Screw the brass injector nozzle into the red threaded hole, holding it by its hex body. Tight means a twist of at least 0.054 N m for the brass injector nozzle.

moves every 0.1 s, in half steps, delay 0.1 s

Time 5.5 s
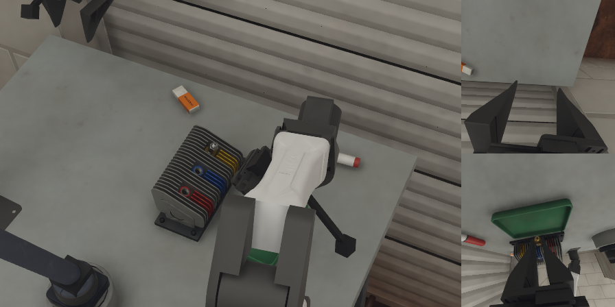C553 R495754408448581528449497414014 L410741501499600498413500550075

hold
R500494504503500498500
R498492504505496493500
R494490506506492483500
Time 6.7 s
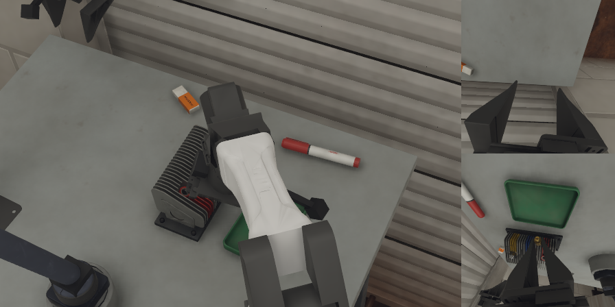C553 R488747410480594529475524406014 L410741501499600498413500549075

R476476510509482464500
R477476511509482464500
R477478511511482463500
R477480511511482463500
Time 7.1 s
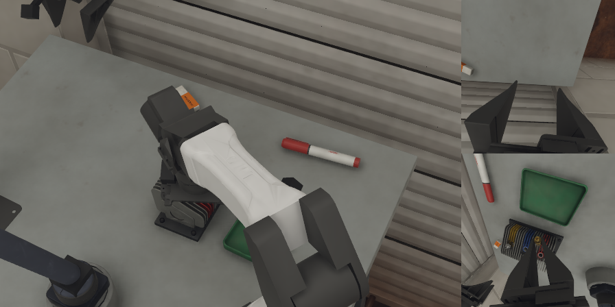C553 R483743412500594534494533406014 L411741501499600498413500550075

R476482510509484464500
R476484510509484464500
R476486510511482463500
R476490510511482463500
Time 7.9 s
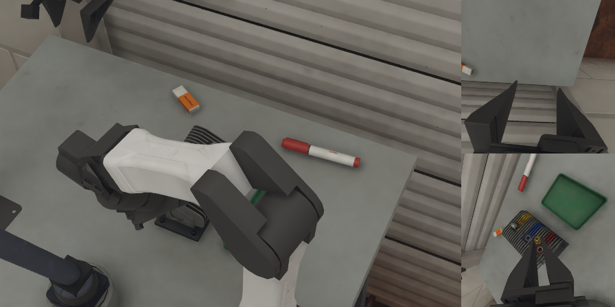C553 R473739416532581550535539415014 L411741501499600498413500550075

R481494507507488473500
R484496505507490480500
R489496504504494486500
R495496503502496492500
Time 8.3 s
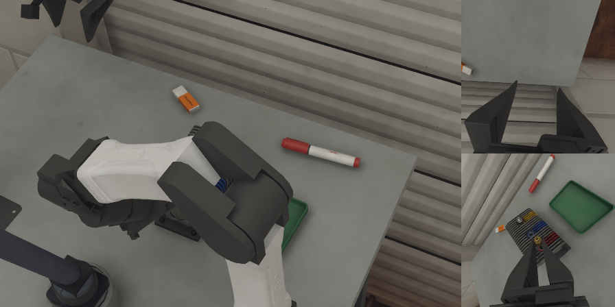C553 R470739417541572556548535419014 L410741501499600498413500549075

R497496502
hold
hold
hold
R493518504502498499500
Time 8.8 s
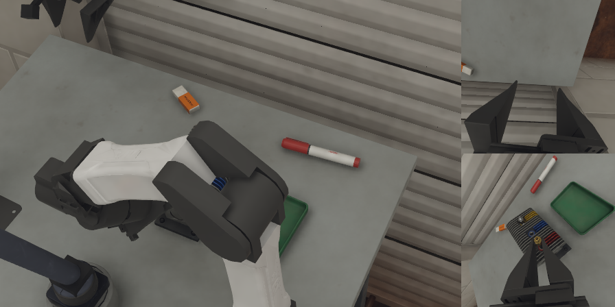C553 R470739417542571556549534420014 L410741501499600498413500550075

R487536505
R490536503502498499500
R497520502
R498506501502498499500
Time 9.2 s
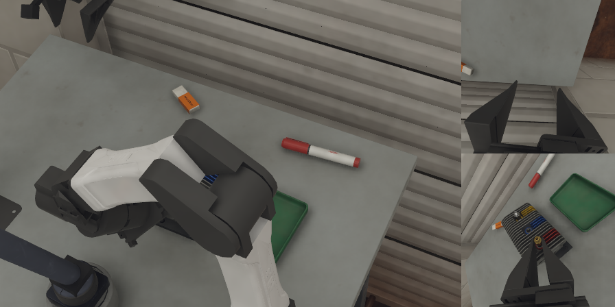C553 R468744418541571557549535420014 L411741501499600498413500550075

hold
hold
hold
R498502504502500499500
R496504505
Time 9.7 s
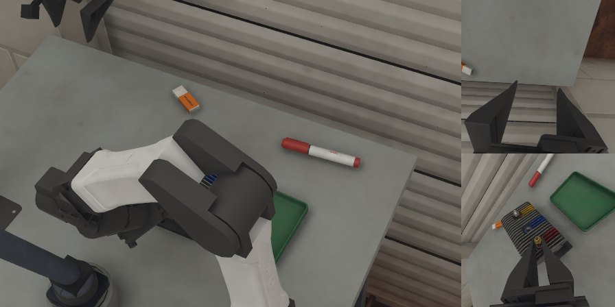C553 R468744418540571557549536421014 L411741501499600498413500550075

R493506504
R493504504
R497504502
hold
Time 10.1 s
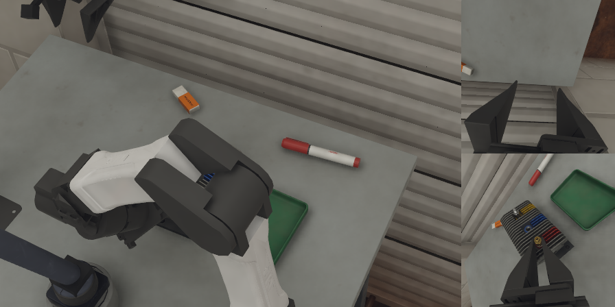C553 R467745419540571557550536421014 L410741501499600498413500550075

hold
R500502500495514503500
R499504498489526504500
R496504498485532506500
R496504498486532508500
R495504499487532510500
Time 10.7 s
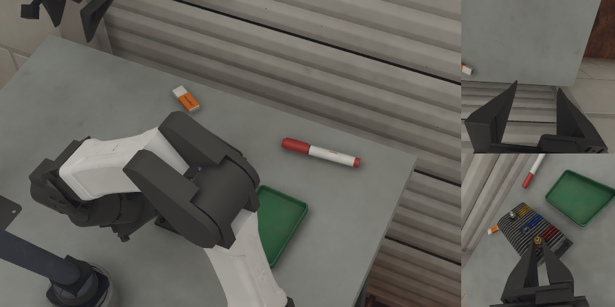C553 R467745418547574547538532413014 L411741501499600498413500550075

R495504499487528510500
R495506499491520508500
hold
R496506500
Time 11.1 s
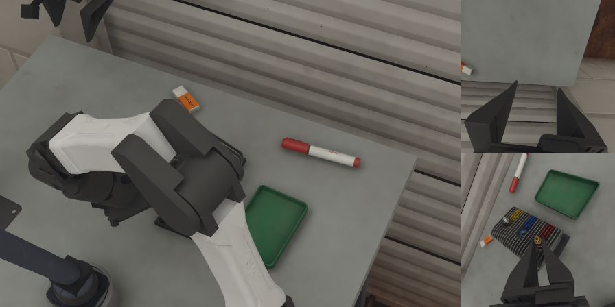C553 R467745418551579533520526406014 L411741501499600498413500550075

hold
R495506499499502503516
hold
hold
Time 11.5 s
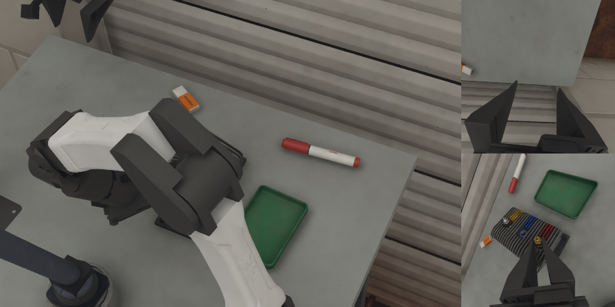C553 R467745418551579533520526406027 L411741501499600498413500550075

hold
R497504499499500505505
R500502500497494511500
R503496498498486517506
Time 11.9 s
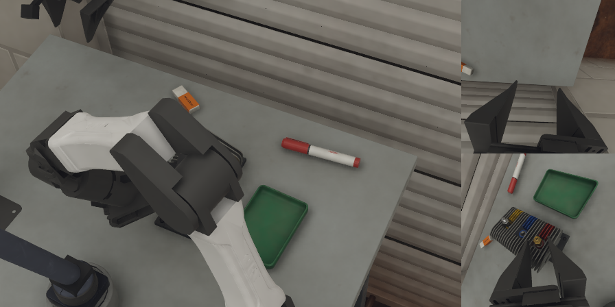C553 R467745418551580532519526405035 L411741501499600498413500550075

R507492496497478527500
R505492497496470533500
R503496498495468535500
R501500497493466536500
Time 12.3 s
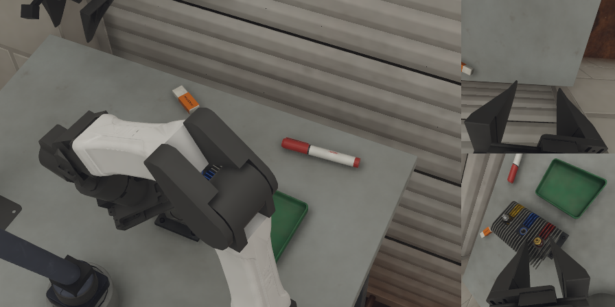C553 R468744418533587537528528408041 L410741501499600498413500549075

R500504496491466536500
R499504498491464536500
R499502498490464534500
R499502498490466534500
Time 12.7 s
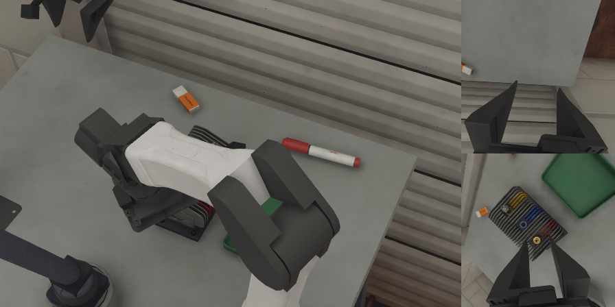C553 R468745417506593536540531414041 L411741501499600498413500550075

R498502497489466532500
R500502496487470529500
R497500499488474523500
R497500499490480518500
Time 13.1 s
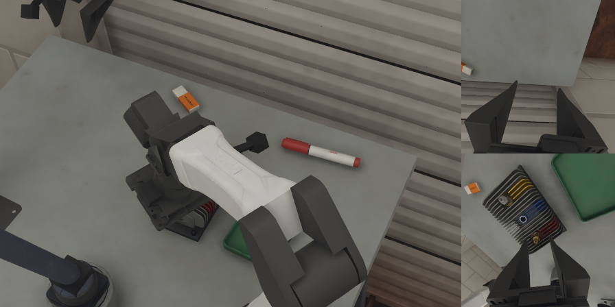C553 R468745417475594524553535423041 L410741501499600498413500549075

R497498499494486513500
R499496503498492508500
R498496504
hold
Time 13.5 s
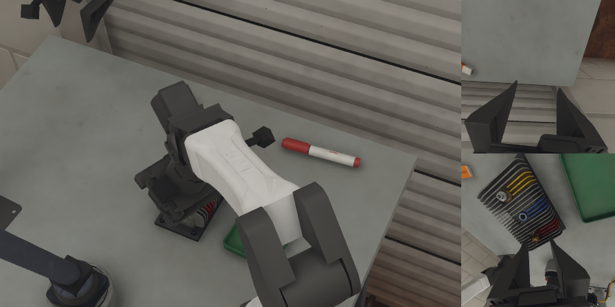C553 R468746416465592517558536426041 L410741501499600498413500549075

hold
R495508503499500503488
R488516503499498503485
R490516503
R494510501500500500485
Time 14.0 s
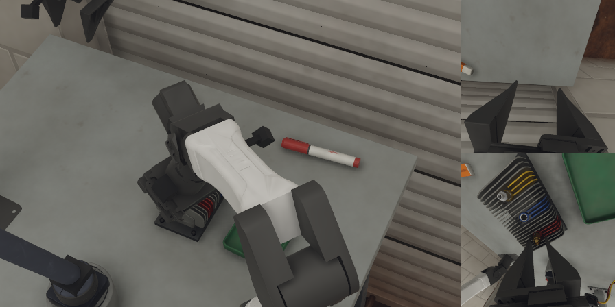C553 R467747417463591517558537427026 L411741501499600498413500550075

R497506499
R499506498497506502500
R500504500483540507500
R502500499468578512500
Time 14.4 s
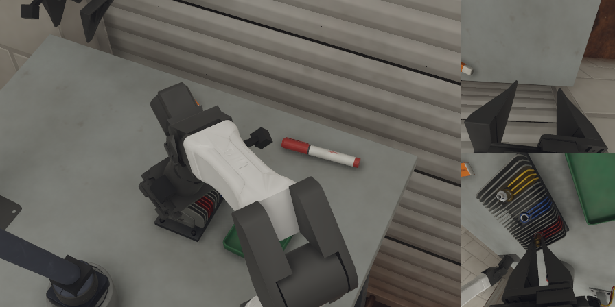C553 R466747417463591517557537427012 L410741501499600498413500549075

R504500500458600515500
R502500499456604519500
R502500499456606519500
R502500499456606519500
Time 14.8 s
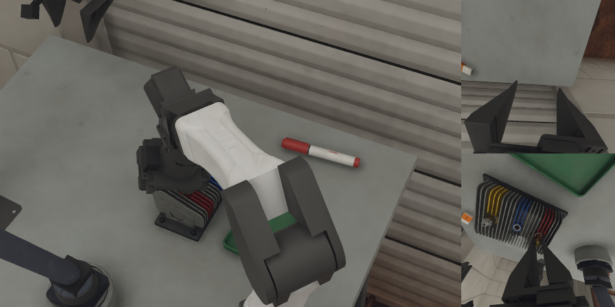C553 R466747417463591517499518402012 L410741501499600498413500549075

R502502499455606517500
R502502499455606517500
R501502497455606517500
R502502496455604517500
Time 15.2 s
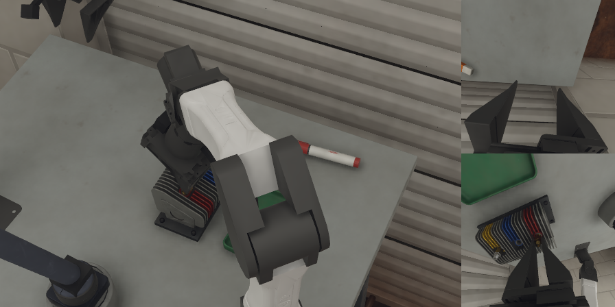C553 R466747417463591517432486428012 L410741501499600498413500549075

R502506496453604518500
R501508495453604518500
R501506495453604518500
R501504495455604517500
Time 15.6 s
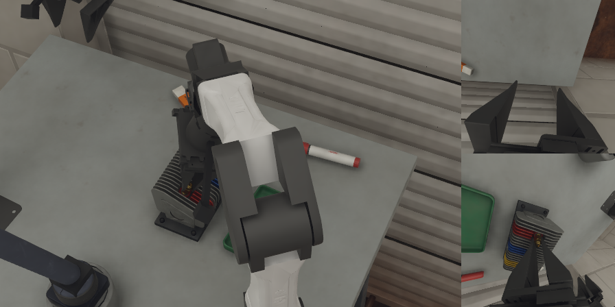C553 R466747418462591517408462497012 L411741501499600498413500550075

R501504495455604517500
R501504495455604517500
R500504496456602519500
R500504496454602520500
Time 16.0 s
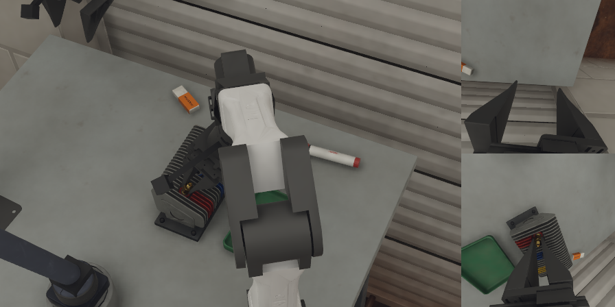C553 R466747418462591517432460561012 L410741501499600498413500549075

R497502495454602520500
R497502495455598517500
R497504495462582515500
R498504497474558511500
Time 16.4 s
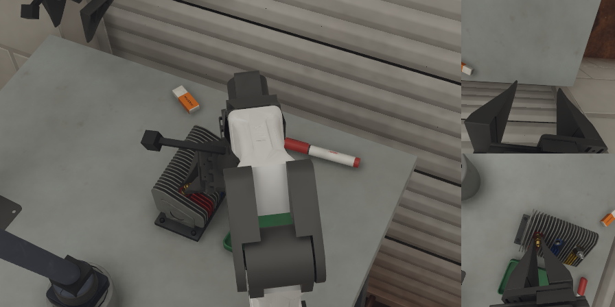C553 R466747418462591516495480598012 L410741501499600498413500549075

R498502497487532505500
R498502497494512501500
hold
hold
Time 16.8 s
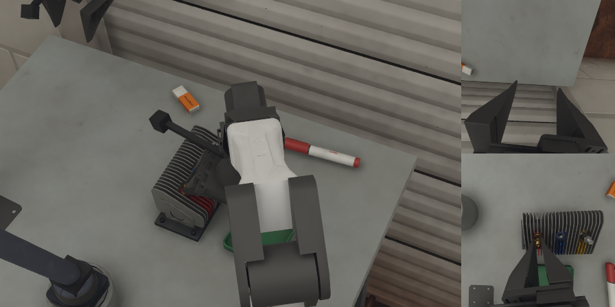C553 R466748418462591516531496595012 L410741501499600498413500549075

R498502497498500501514
hold
hold
hold
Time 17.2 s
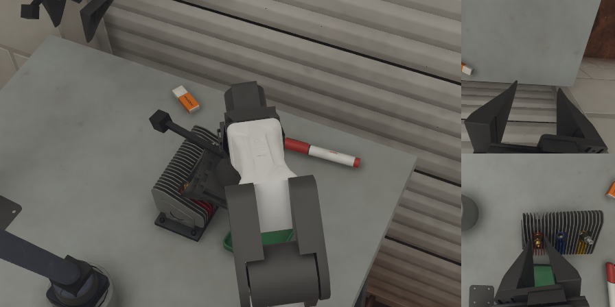C553 R466748418462591516531496595026 L410741501499600498413500549075

R499500498508478498500
R500494500521438492500
R499492503534408487500
R500494504541398483500
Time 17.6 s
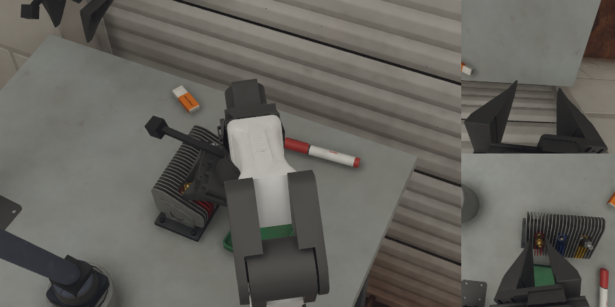C553 R465747417461591515513490599026 L410741501499600498413500549075

R501498497543396482500
R503500498543396482500
R502500499543394482500
R500500500543396482500
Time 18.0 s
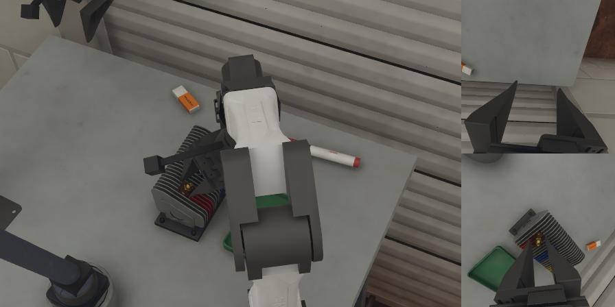C553 R466747417462592514444466576026 L410741501499600498413500549075

R502500499541398483500
R502500499541396483500
R504500502543398482500
R502496503545398483500
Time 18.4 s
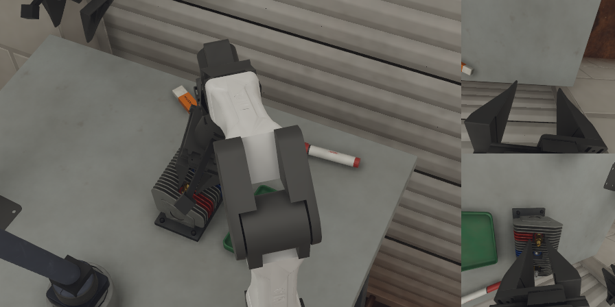C553 R466747417463592514408462508026 L410741501499600498413500549075

R502496503545396483500
R502498503545396483500
R502500503544398481500
R503500501543398482500
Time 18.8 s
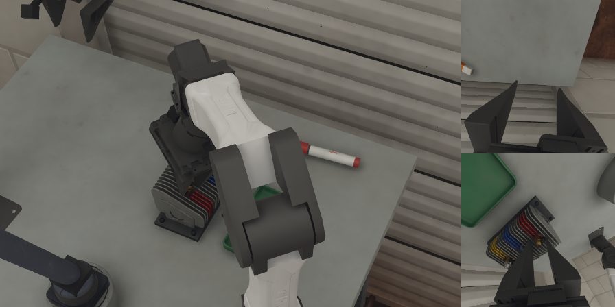C553 R466747417464592515420478444026 L410741501499600498413500549075

R502502499543396482500
R501502502543396482500
R499502503543396482500
R499502503543396482500
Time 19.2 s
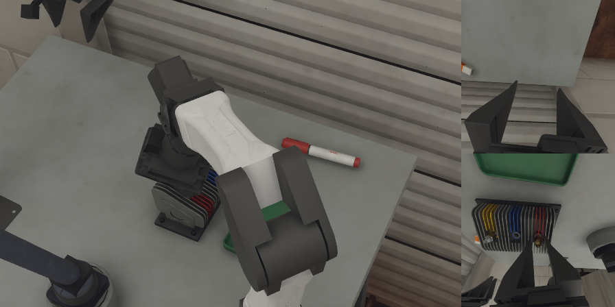C553 R467747417464592516487512402026 L410741501499600498413500549075

R498504501539406484500
R498502501532424488500
R499500503524446493500
R498500501514466496500
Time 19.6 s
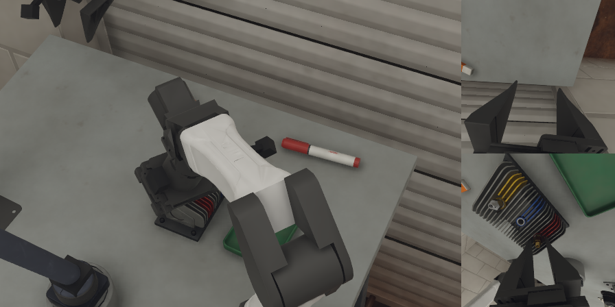C553 R467748418463591517549534420026 L410741501499600498413500549075

R500500500508484498484
hold
hold
hold
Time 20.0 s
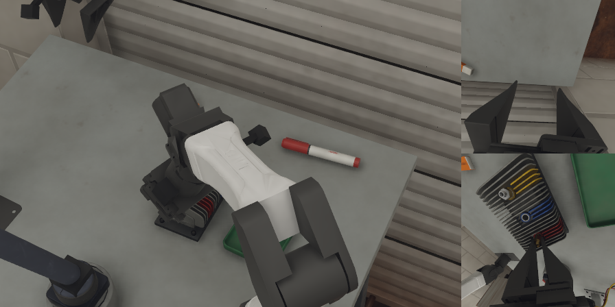C553 R466748418463591517562538431012 L410741501499600498413500549075

R503498501492522502500
R503496501475562508500
R503496501461594513500
R503496501456606516500
R504496500456608516500
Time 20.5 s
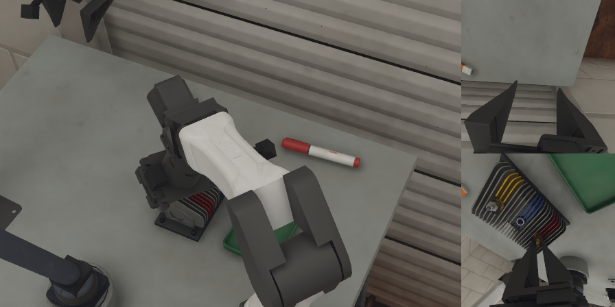C553 R466748418463592516531529409012 L411741501499600498413500550075

R502496499456608516500
R502496499456606516500
R501498497455606517500
R501498497455608517500
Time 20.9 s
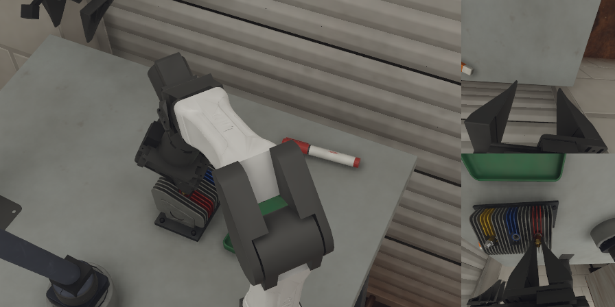C553 R466747418463592516467503406012 L410741501499600498413500549075

R499496498455608517500
R500498496453608518500
R499502494453606518500
R499502494453606518500
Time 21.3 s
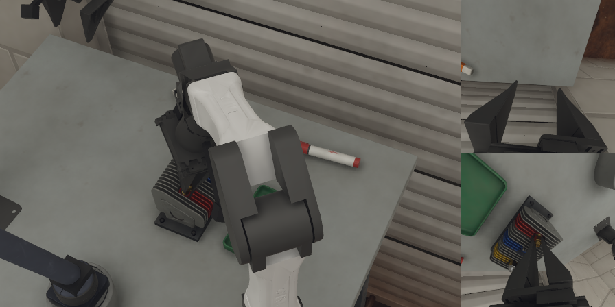C553 R466747418463592516411470466012 L410741501499600498413500549075

R498498497453606518500
R498498497454606520500
R498498497456606519500
R498498497456606519500
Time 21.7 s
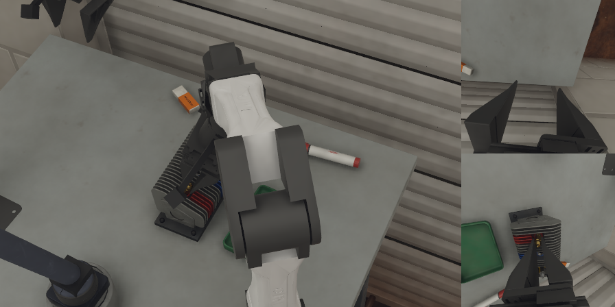C553 R466747418462591515419460544012 L410741501499600498413500549075

R496498498454604520500
R496498498454606520500
R496498498454604520500
R496498498460592519500
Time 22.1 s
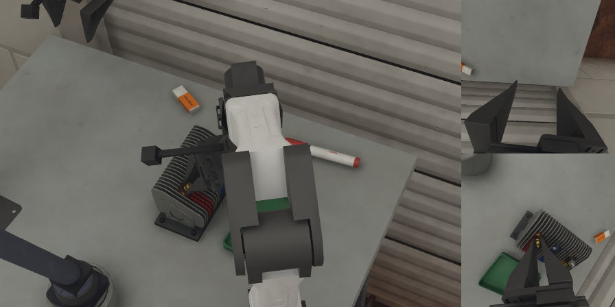C553 R466748418462591515478475594012 L411741501499600498413500550075

R495498496469570514500
R497498499482546508500
R497498499491522505500
hold
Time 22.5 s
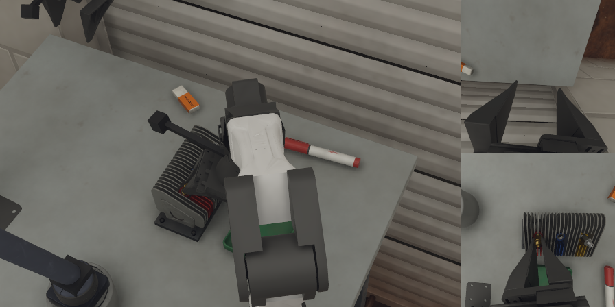C553 R465748418461591515529497596012 L411741501499600498413500550075

hold
R496496498501500502514
hold
hold
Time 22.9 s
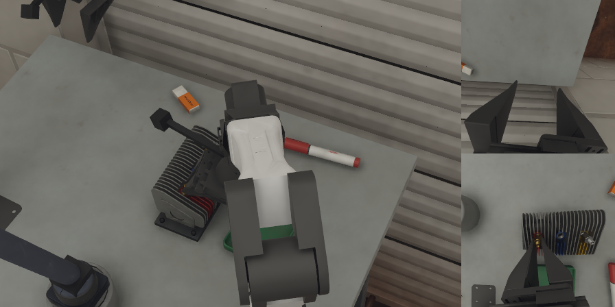C553 R465748418461591515532498595023 L410741501499600498413500549075

hold
R497498499503492501500
R498496501516460495500
R498494501531424489500
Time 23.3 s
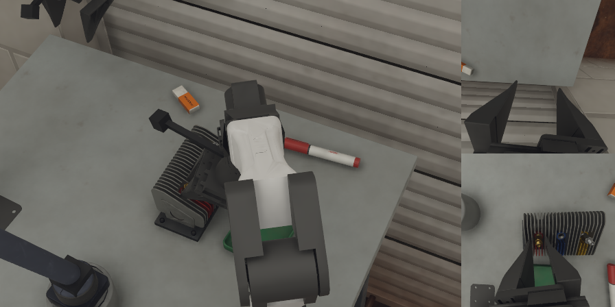C553 R465748417461591515528496596026 L410741501499600498413500549075

R502494503540402486500
R502498499544396484500
R501500497543396482500
R503500498543398482500
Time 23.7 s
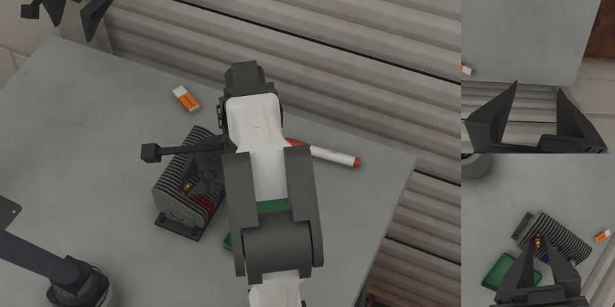C553 R465747417462591514462471588026 L410741501499600498413500549075

R502498499543396482500
R502498499543396482500
R503500501543396482500
R503500501543396482500
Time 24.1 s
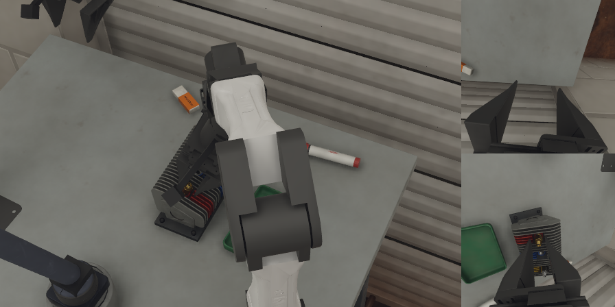C553 R466747417463592514413461529026 L410741501499600498413500549075

R503498501543396482500
R502498503543396482500
R504500502543398482500
R503500501544398484500
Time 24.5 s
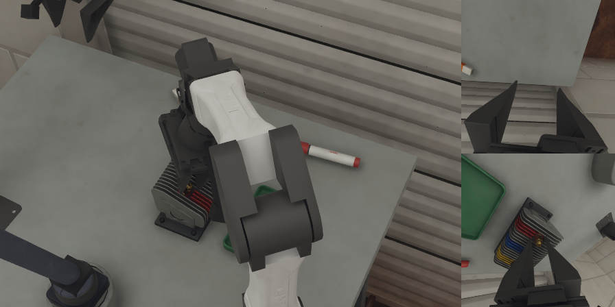C553 R466747417464592515415474454026 L410741501499600498413500549075

R502500499545396483500
R503502501544396481500
R503502501543398482500
R501502502543398482500
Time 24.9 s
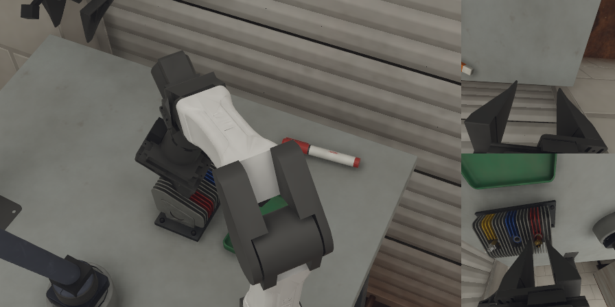C553 R467747417464592517459500409026 L410741501499600498413500549075

R499500503543398482500
R499500503541400483500
R499502503536414486500
R501502502527436491500
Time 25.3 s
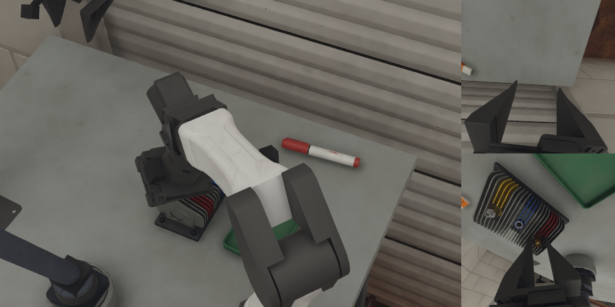C553 R467747418463591517536531412026 L410741501499600498413500549075

R498500501519456493500
R498498501512474497484
hold
hold
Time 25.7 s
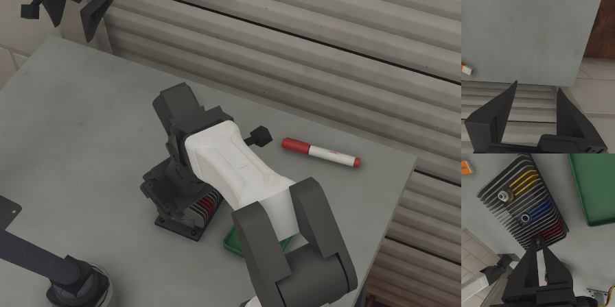C553 R467747418462591517559538429012 L410741501499600498413500549075

hold
R500500500498506501500
R500500500482540506500
R502500499467580510500
R502498499458604515500
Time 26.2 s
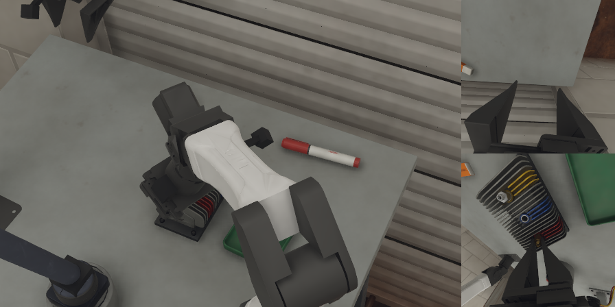C553 R466747418463591517553536423012 L410741501499600498413500549075

R502498499456606516500
R497498499456606519500
R496500498456606519500
R497500499456606519500
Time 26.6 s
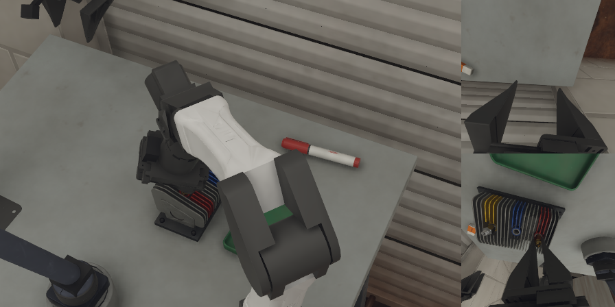C553 R467747417464592517492515401012 L410741501499600498413500549075

R497498499455606517500
R497498499453606518500
R497500499456604519500
R496502498456606519500
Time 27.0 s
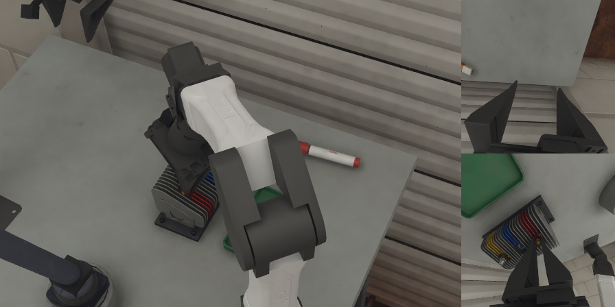C553 R466747417464592515422479441012 L411741501499600498413500550075

R498504497453606518500
R496502498453606518500
R497502499456606519500
R498502501456604519500
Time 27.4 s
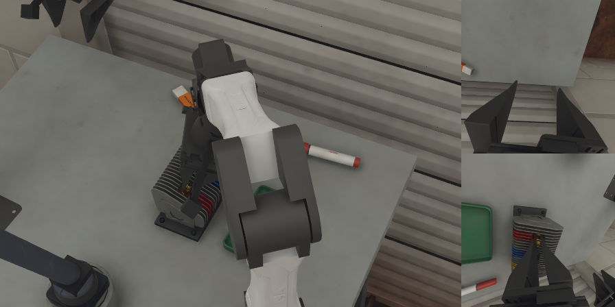C553 R466747417463592515410461517012 L410741501499600498413500550075

R497502499456604519500
R497502499456606519500
R497502499456606519500
R497502499456604519500
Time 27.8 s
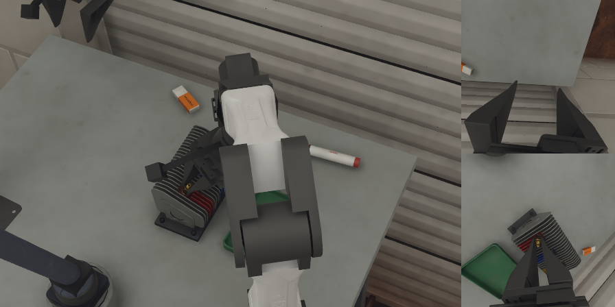C553 R465747418462591515445465575012 L410741501499600498413500549075

R497502499456600519500
R496502498462582515500
R498502497474558511500
R499502498487532505500
